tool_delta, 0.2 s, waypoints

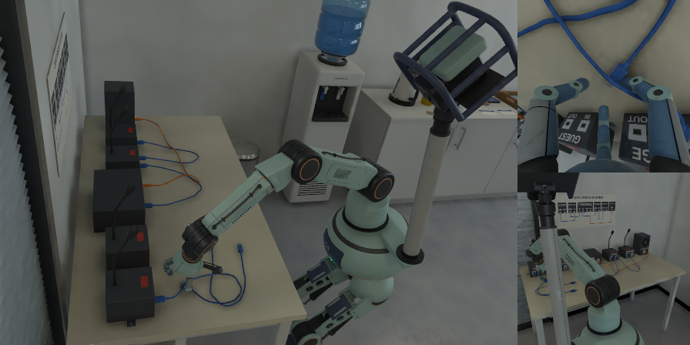R -90 1042 975, -20 93 31, -63 12 -77, 51, tips 0 -33 147, 29 17 147, -29 17 147. Base. Camera 1821, 8 54 84, 99 -14 0

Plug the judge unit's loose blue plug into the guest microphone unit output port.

R527525472500504510491t500505498i494496498m506497498 B500500500
